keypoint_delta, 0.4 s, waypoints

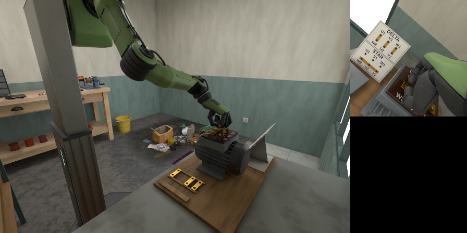R 195 280 654, 8 99 -7, 83 -10 -54, 2, tips 18 34 105, 18 59 108, 7 44 64, -10 42 57. Base. Camera 469, 0 32 95, 100 1 0

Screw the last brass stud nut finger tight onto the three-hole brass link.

R503500501505501507478503497t501503499i501493497m500501499r499501499 B500500500
